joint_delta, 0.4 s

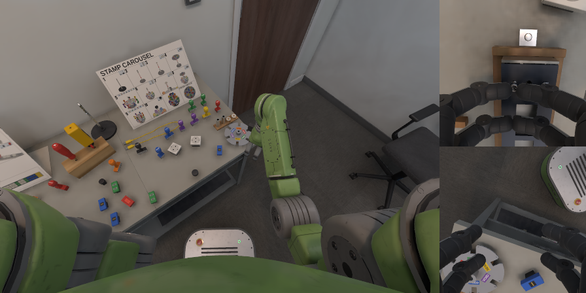R joints -6 -20 65 65 125 142 -17, 466 -159 125, 0 0 -100, -84 54 0, 64, tips 18 -40 147, 18 40 146, -18 40 146, -18 -40 146. L joints 83 -6 51 53 42 -121 -6, 139 630 53, 0 0 -100, -82 -57 0, 3, tips 18 10 131, 18 -9 131, -18 -6 130, -18 7 130. Torso joints 751. Base. Camera 98 0 800, 49 -1 -87, -2 -100 0

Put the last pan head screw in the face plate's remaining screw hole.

R500500500500500500500499t500500500i500500500m500500500r500500500 L500500495501496507496501t500501500m500500500r500500500
